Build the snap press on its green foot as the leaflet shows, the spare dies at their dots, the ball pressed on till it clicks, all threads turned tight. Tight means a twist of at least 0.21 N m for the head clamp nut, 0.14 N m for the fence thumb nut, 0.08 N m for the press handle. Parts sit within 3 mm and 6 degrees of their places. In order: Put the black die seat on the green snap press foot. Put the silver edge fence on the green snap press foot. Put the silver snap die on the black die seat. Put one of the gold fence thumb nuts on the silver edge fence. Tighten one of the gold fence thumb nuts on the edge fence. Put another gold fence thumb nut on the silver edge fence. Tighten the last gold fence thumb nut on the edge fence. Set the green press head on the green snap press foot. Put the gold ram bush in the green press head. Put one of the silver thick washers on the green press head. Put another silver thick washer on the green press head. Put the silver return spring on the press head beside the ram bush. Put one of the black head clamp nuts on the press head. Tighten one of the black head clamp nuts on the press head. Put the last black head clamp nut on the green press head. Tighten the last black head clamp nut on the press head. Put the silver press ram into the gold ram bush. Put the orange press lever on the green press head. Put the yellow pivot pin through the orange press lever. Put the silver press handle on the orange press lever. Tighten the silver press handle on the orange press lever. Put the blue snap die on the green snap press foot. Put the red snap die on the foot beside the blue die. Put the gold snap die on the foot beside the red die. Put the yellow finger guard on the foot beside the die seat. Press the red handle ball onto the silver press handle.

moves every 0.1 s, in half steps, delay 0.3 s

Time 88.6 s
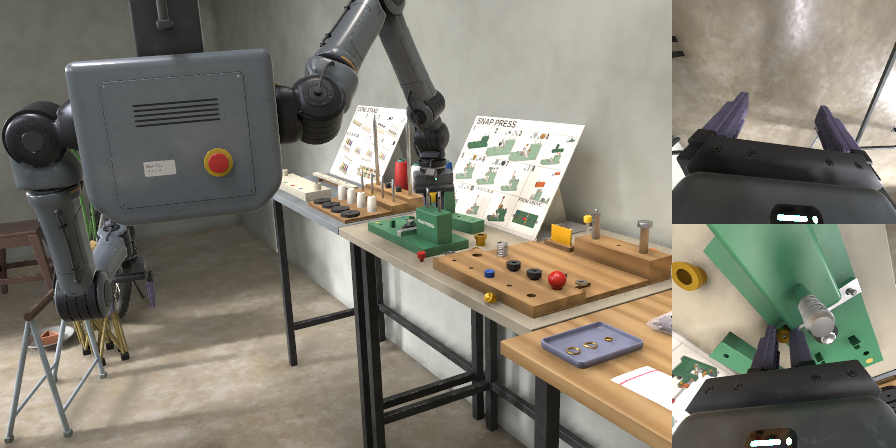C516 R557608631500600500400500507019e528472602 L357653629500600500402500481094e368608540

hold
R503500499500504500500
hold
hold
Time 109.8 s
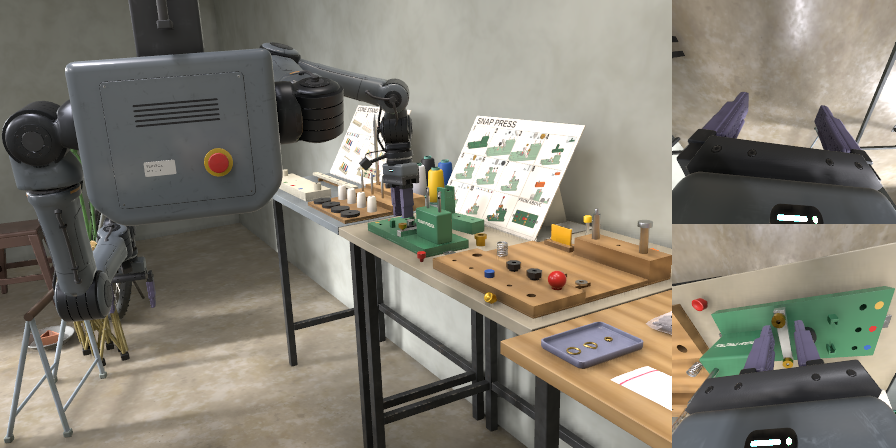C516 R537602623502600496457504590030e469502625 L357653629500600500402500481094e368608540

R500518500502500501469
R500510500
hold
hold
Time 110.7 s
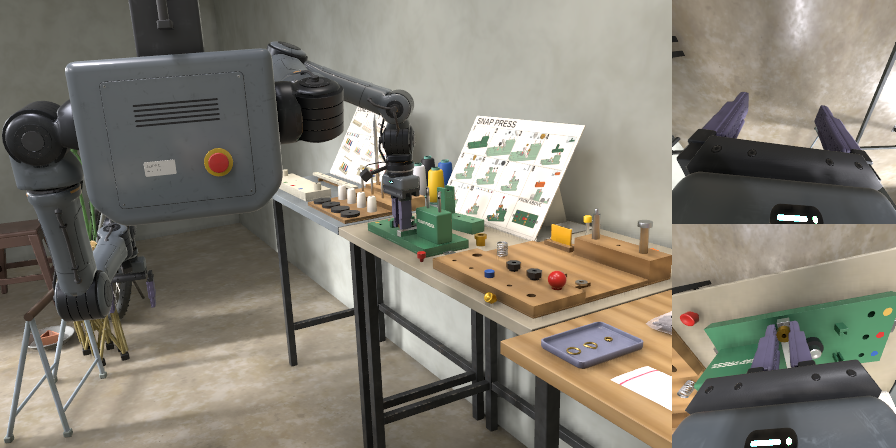C516 R536607621500600500458500591018e471504626 L357653630500600500402500481094e368608540

R501500498500552500500
R501500498498576499500e506484496
R501500498498594499500
R502500496500600500500
R502500496500600500500e512480497
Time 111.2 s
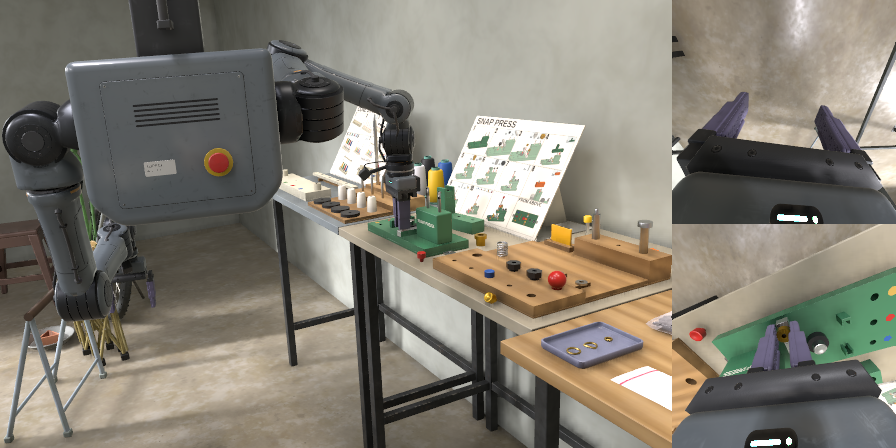C516 R536607621500600500493500600018e472502626 L357653630500600500402500481094e368608540

R502500496498602499500
R502500496500602500500
R502500496500602500500e513478495
R502500496498602499500
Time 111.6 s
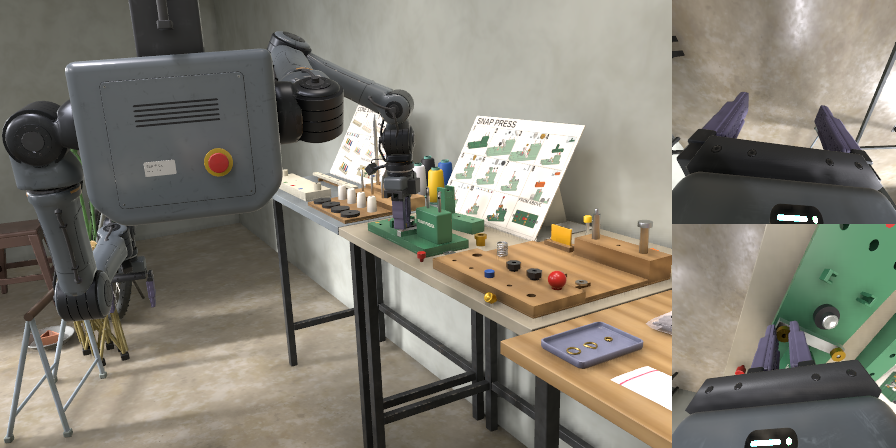C516 R536607622500600500565500576018e474498625 L357653630500600500402500481094e368608540

R502500496498602499500
R500500496500602500500e514478493
R500500496500602500500
R500500496498602499500
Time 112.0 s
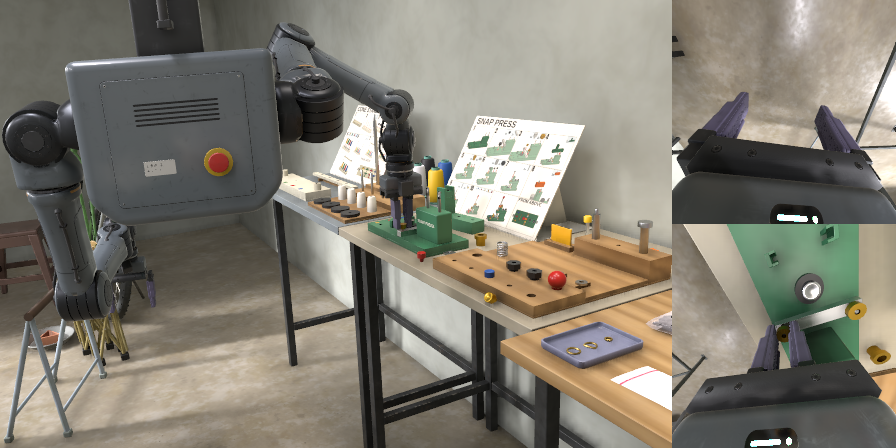C516 R537607622500600500600500507018e477494624 L357653630500600500402500481094e368608540

R500500496498602499500e517478492
R500500496500602500500
R500500496500602500500
R500500496500602500500
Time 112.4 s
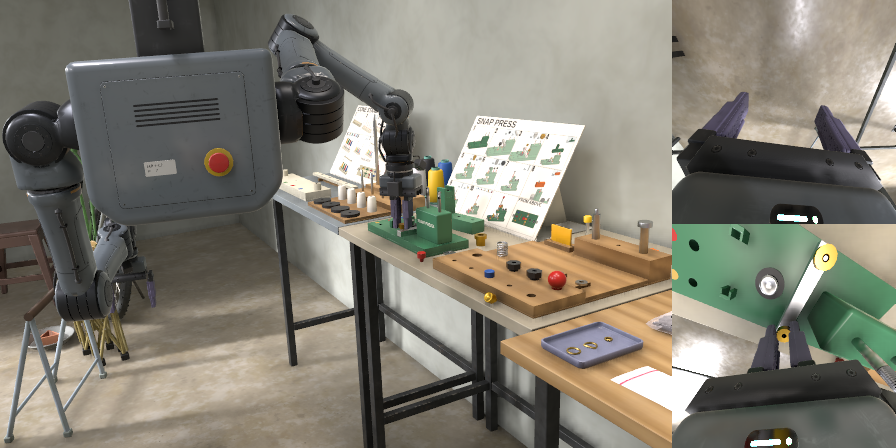C516 R537607622500600500575500434018e480489623 L357653630500600500402500481094e368608540

R500500496500602500500
R500500496499602502500e522478490
R499500497500602500500
R499500497500602500500
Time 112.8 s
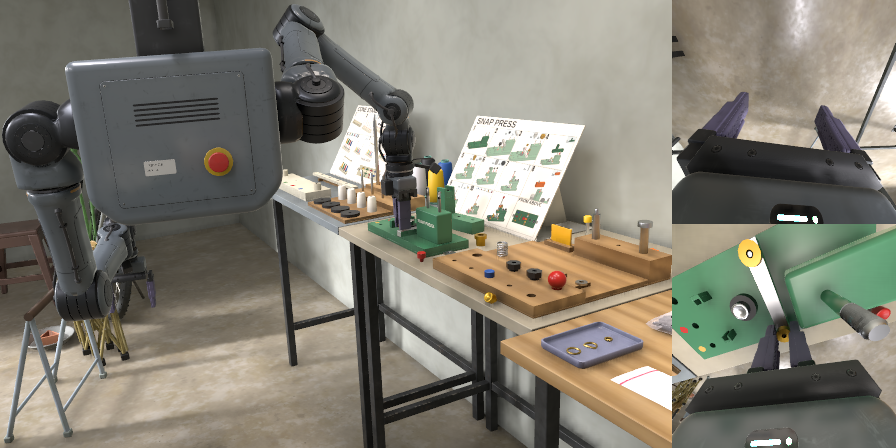C516 R537607621501600500506500400018e483485621 L357653630500600500402500481094e368608540

R499500497500602500500e525478489
R499500497500602500500
R501500498500602500500
R501500498500600500500
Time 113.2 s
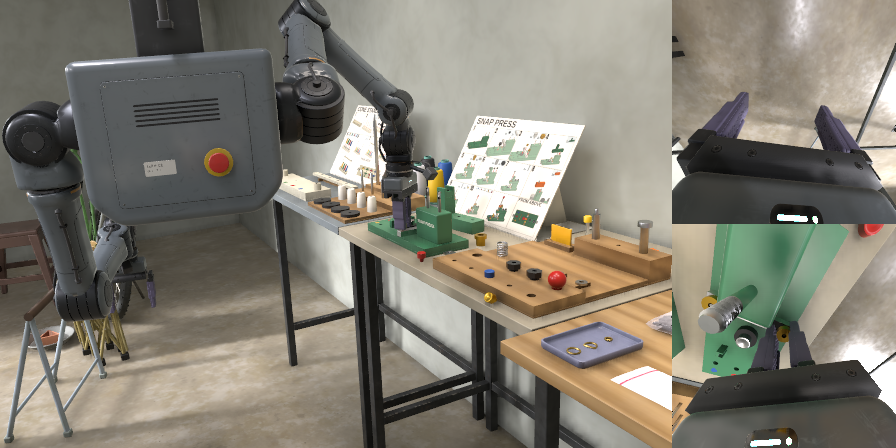C516 R537607621501600500434500425018e487480619 L357653630500600500402500481094e368608540

R501500498500584500500
R501500498500560500510
R501500498500532500509
hold
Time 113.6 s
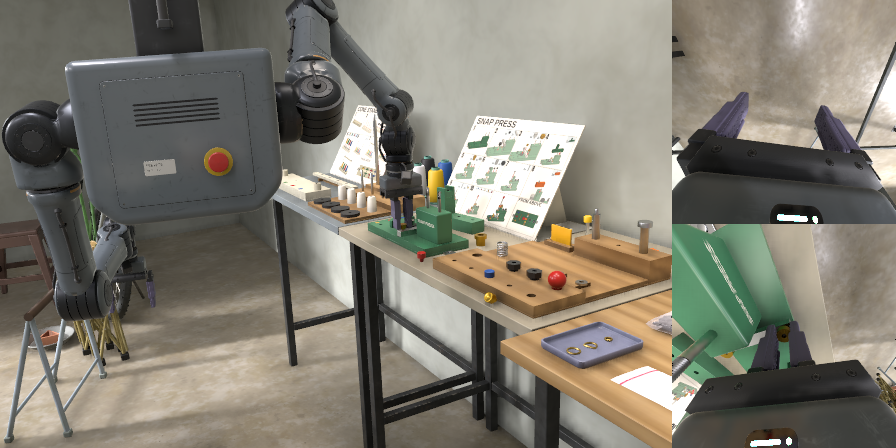C516 R537607621500600500401500489018e492477617 L357653630500600500402500481094e368608540

hold
hold
hold
R499500502500496500500
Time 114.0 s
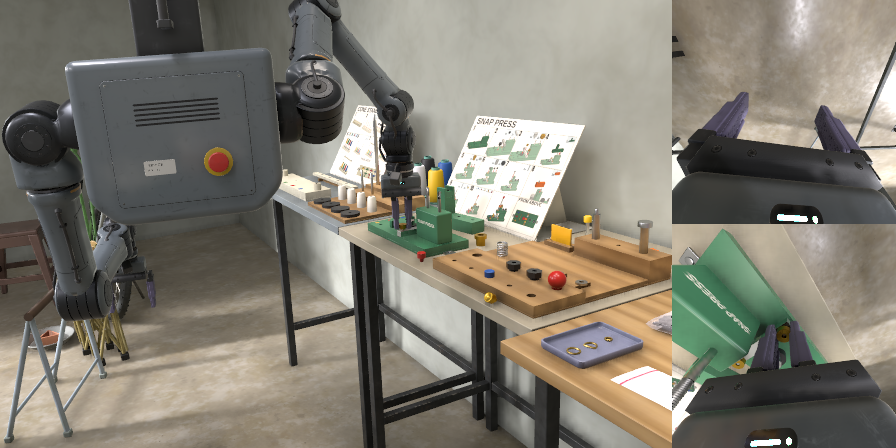C516 R537607621500600499400500503027e492476616 L357653629500600500402500481094e368608540

R500494500500476500500
R500488500500452500500
R500488500500426500500e483500499
R500490500500406500500e484506502
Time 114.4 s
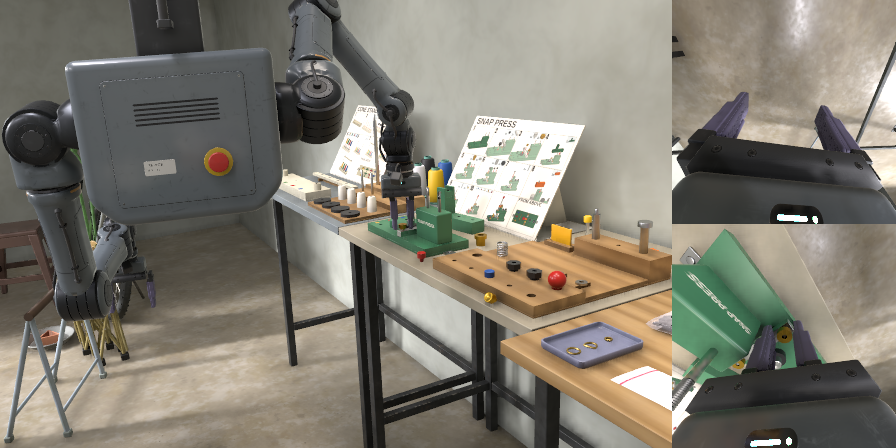C516 R537607621500600499400500495027e492476616 L357653629500600500402500481094e368608540

R500494500500398500500
R500500500500398500500
R500502500499398502500
R499500502499396502500
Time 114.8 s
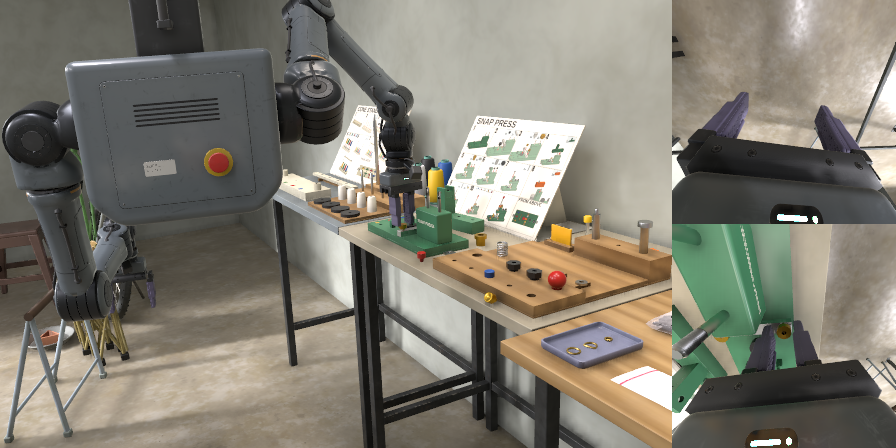C516 R537605621501600500425500434027e487478617 L357653629500600500402500481094e368608540

R500500500500398500500e483516508
R500500500500398500500
R500500500500398500500
R500500500500398500500
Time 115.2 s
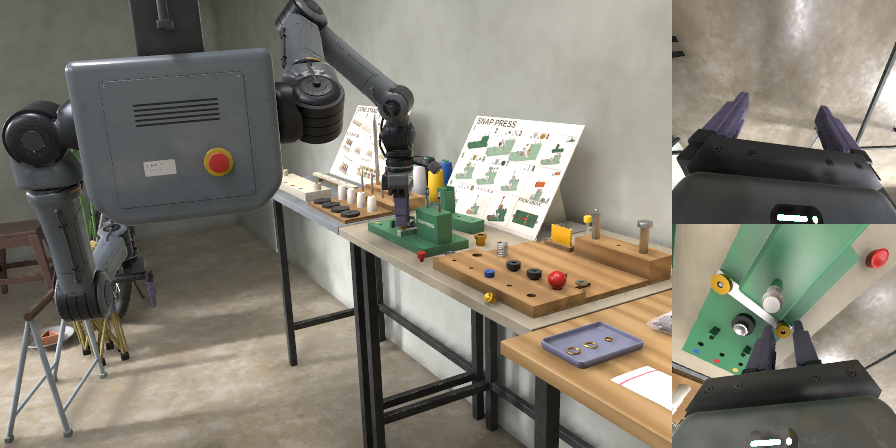C516 R537605621500600499495499400027e483482619 L357653629500600500402500481094e368608540

R500500500500398500500e489516506
R500502500500398500500
R500502500499398502500
R500500500499396502500
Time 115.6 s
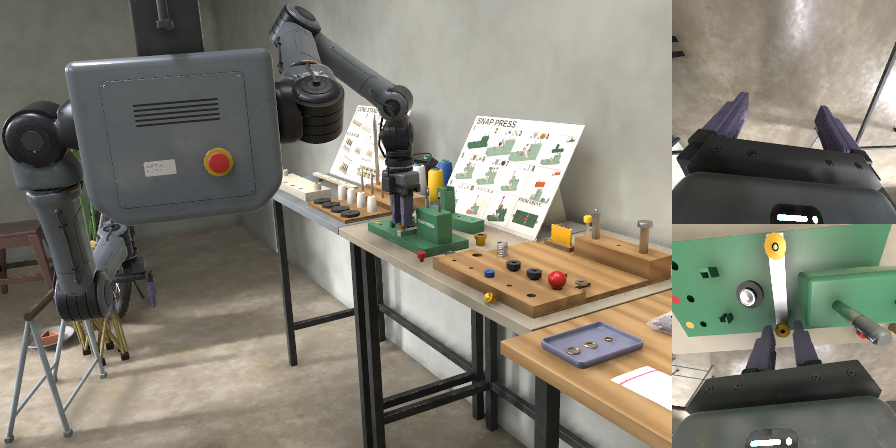C516 R537605621501600500567499426027e479486621 L357653629500600500402500481094e368608540

R500500500500396500500e489516506
R500500500500398500500
R500500500499398502500
R500502500500398500500
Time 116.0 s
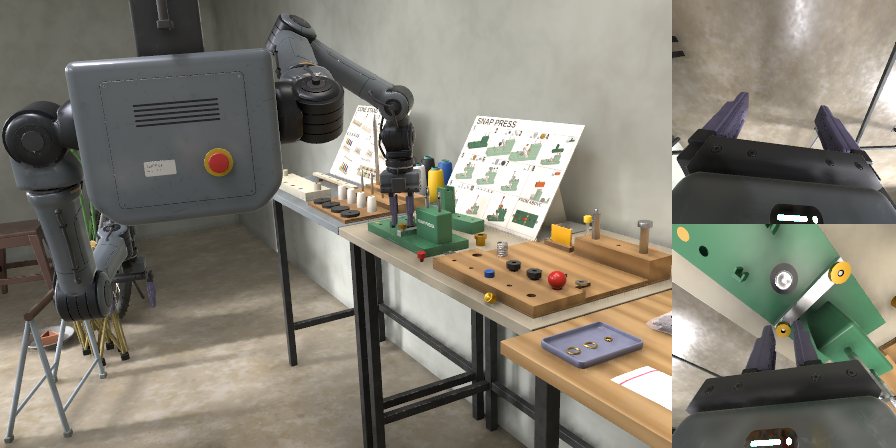C516 R537605621501600500600499497027e477491623 L357653629500600500402500481094e368608540

R500500500500398500500e492516503
R500500500499398502500
R502500501500398500500
R500500500500398500500
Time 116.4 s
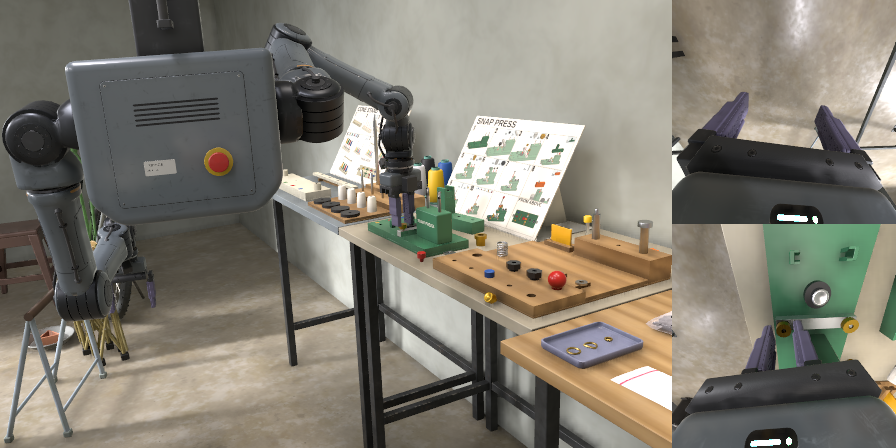C516 R537605621501600499573500569027e474495624 L357653629500600500402500481094e368608540

R498500499499398502500e494518504
R500502500499398502500
R500506500500398500500
R500510500500400500500e493522506
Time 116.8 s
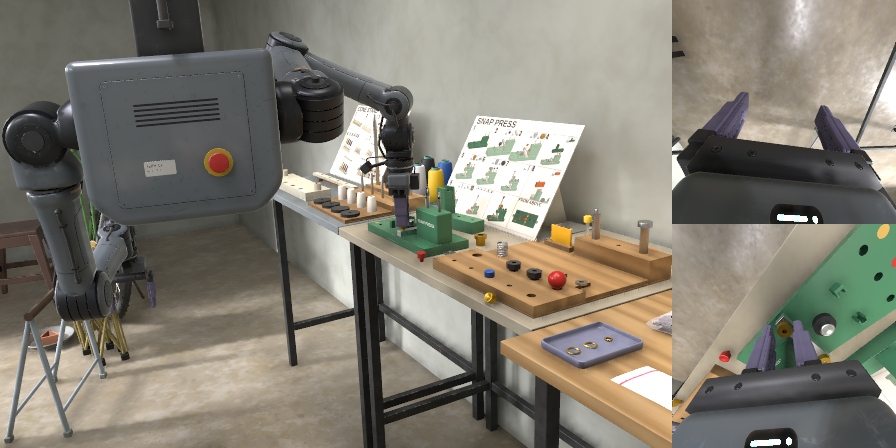C516 R537605621500600500502500600027e472500625 L357653629500600500402500481094e368608540

R500514500500416500500e502520505
R500512500500438500472e503518503
R500506500500468500500
R500502500500490500500
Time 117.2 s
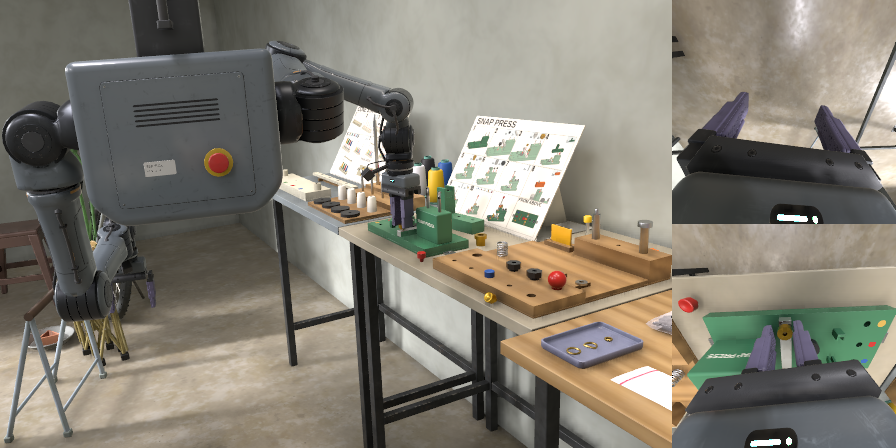C516 R537607621500600500434500576027e471505626 L357653629500600500402500481094e368608540

hold
hold
hold
hold
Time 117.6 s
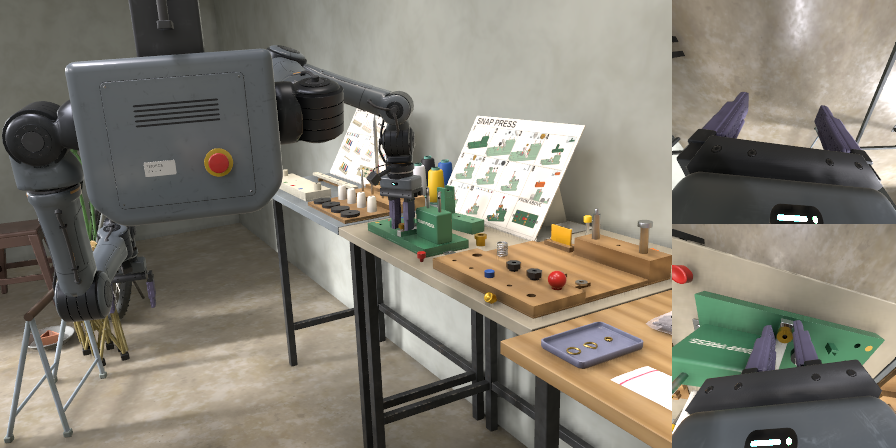C516 R536608621500600500424500565020e471506627 L357653629500600500402500481094e368608540

hold
R503500499500524500500
R503500499500552500500
R503500499498576499500
R503500499500594500500e510480498
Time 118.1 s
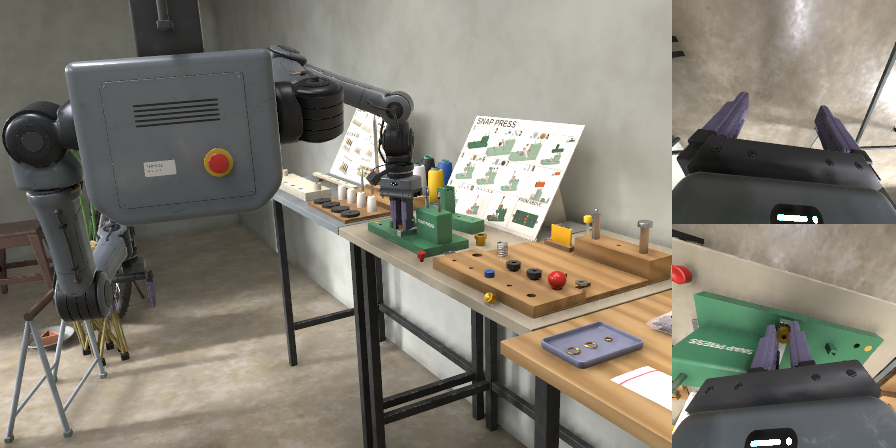C516 R536608621500600500429500571019e471506627 L357653629500600500402500481094e368608540

R503500497501602498500
R503500497501604498500
R503500497500604500500e508478497
R503500497498604499500
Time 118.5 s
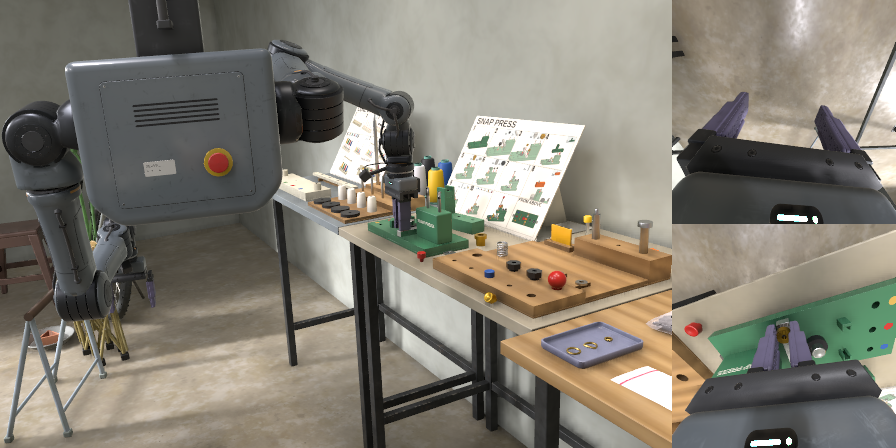C516 R536608621500600500489500599018e472503626 L357653630500600500402500481094e368608540

R502500496498602499500e511476494
R502500496500602500500
R502500496500604500500
R502500496498604499500
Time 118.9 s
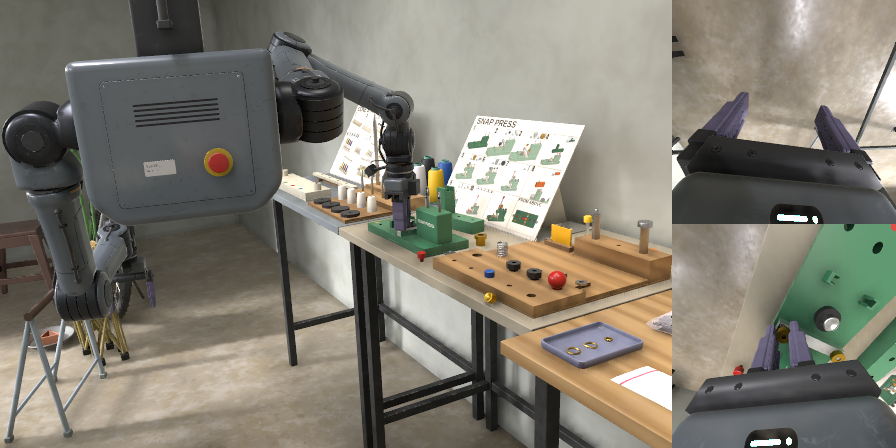C516 R536608622500600500563500578018e475498625 L357653630500600500402500481094e368608540

R502500496498604499500e514476493
R502500496498604499500
R502500496500602500500
R502500496500602500500
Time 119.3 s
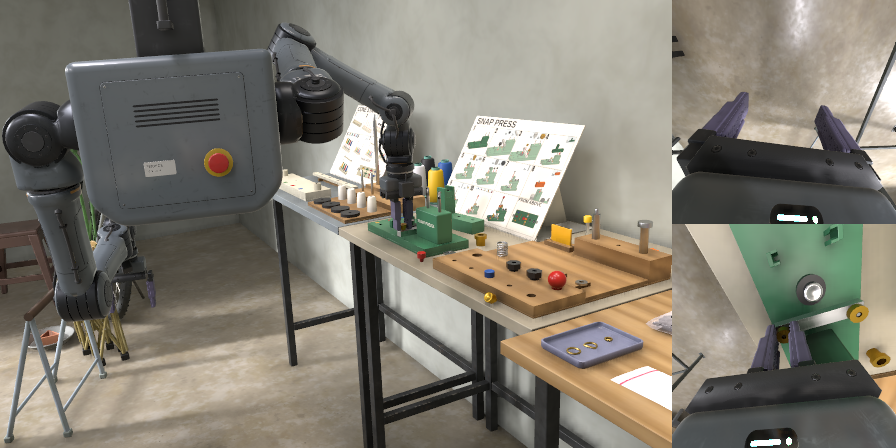C516 R537608622500600500600500509018e478493624 L357653630500600500402500481094e368608540

R502500496498604499500e517476492
R502500496498604499500
R502500496500602500500
R502500496498602499500
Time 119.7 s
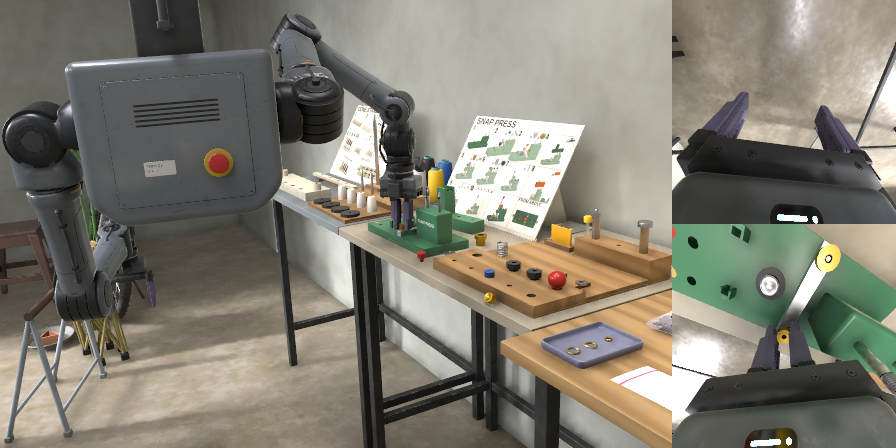C516 R537608622500600500576500435018e481489623 L357653630500600500402500481094e368608540

R502500496498604499500e517478490
R502500496500602500500
R502500496500602500500
R502500496498602499500
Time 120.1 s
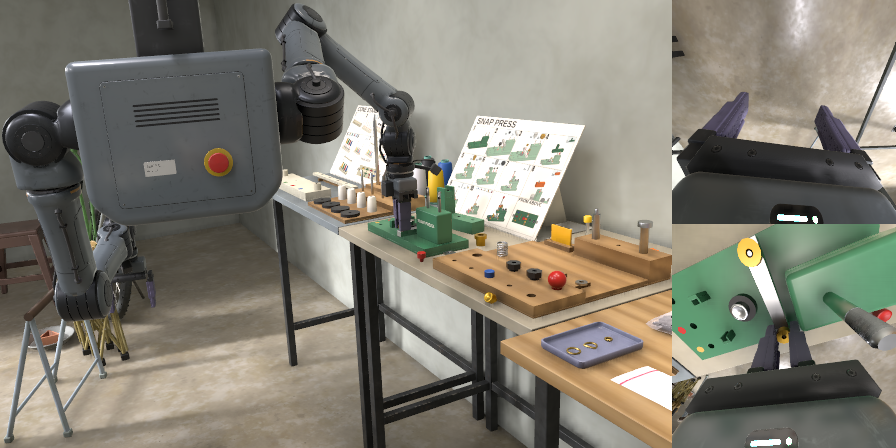C516 R537608621500600500507500400018e485484621 L357653630500600500402500481094e368608540

R501500498498602499500e520480489
R501500498500602500500
R501500498500604500500
R501500498500600500500
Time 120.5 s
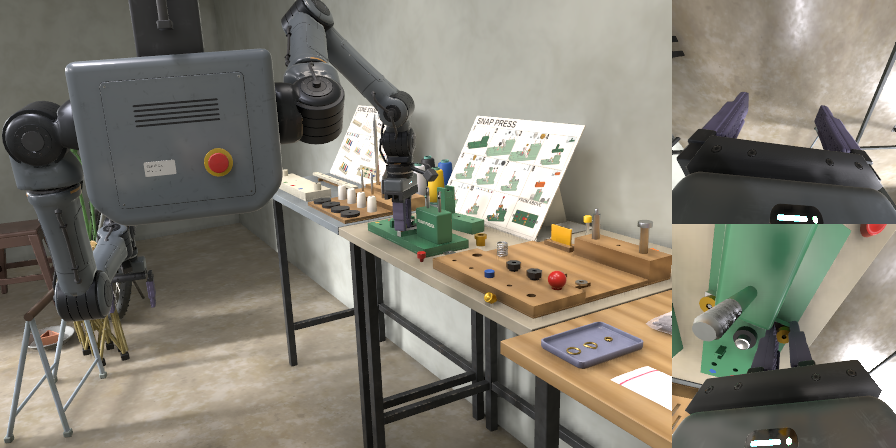C516 R537608621500600500434500425018e489480619 L357653630500600500402500481094e368608540

R501500498500582500500
R501500498500560500510
R503500499500534500509
hold
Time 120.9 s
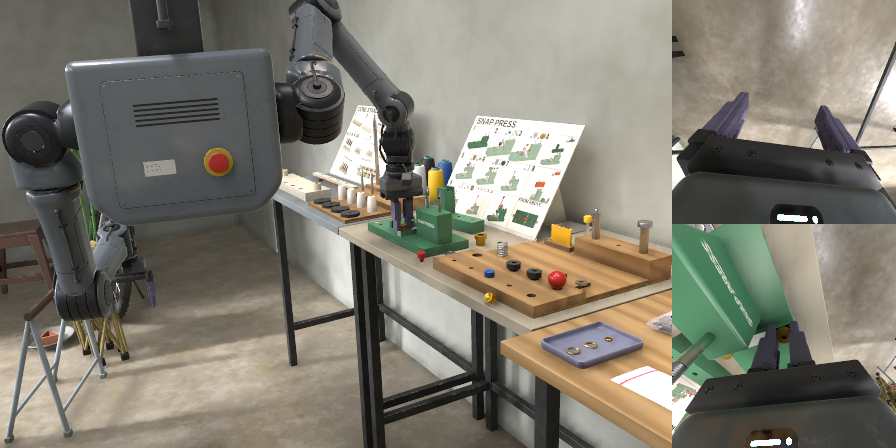C516 R537608621500600500401500488018e493477616 L357653630500600500402500481094e368608540

hold
hold
R500500500
R497498501500496500500
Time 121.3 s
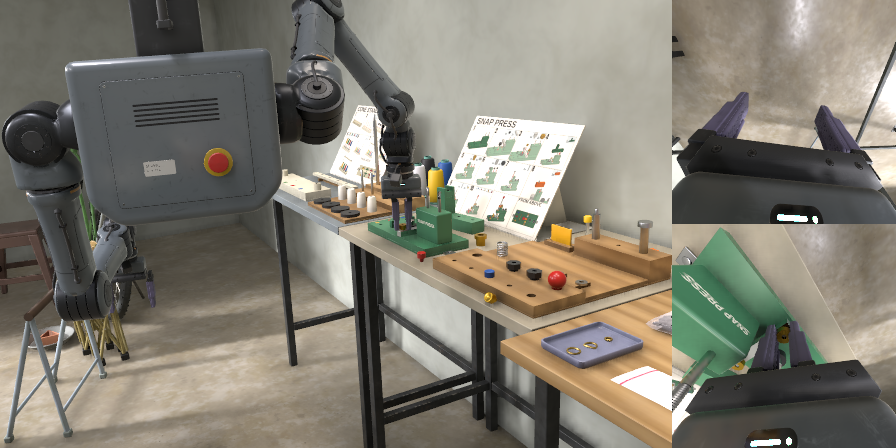C516 R537608621500600500400500503028e494476616 L357653629500600500402500481094e368608540

R497494501500476500500e495496498
R500488500500450500500
R502488501500424500500
R500490500500406500500
